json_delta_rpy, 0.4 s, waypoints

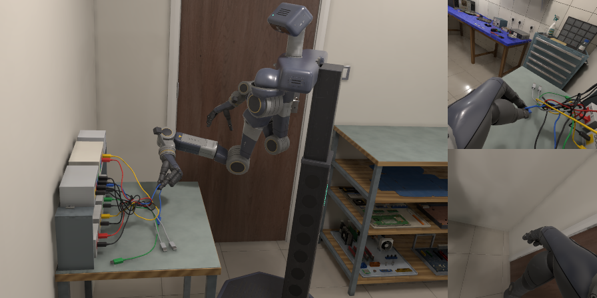R 390 -279 134, 0 0 -100, 100 0 0, 96, tips 15 -12 123, 21 106 124, 4 106 125, -13 107 122, -28 104 102. L 384 416 111, 18 79 -59, 98 -22 0, 0, tips 13 -42 126, 17 -51 126, 6 -45 63, -10 -43 56, -22 -42 51. Base. Camera -224 1760 834, 26 -90 -36, -95 -30 8

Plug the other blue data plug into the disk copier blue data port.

{"right": {"position": {"x": -0.1, "y": 0.2, "z": -0.1}}, "left": {"position": {"x": 8.2, "y": 0.0, "z": 25.5}, "rotation": {"roll": 0.3, "pitch": -0.3, "yaw": -1.0}, "thumb": {"thumb_x": 2.5, "thumb_y": -12.8, "thumb_z": -4.3}, "index": {"index_x": 2.2, "index_y": 12.5, "index_z": -4.9}, "middle": {"middle_x": 0.0, "middle_y": 0.1, "middle_z": 0.8}, "ring": {"ring_x": -0.1, "ring_y": -0.3, "ring_z": 0.5}, "little": {"little_x": 0.3, "little_y": 0.0, "little_z": 0.0}}}
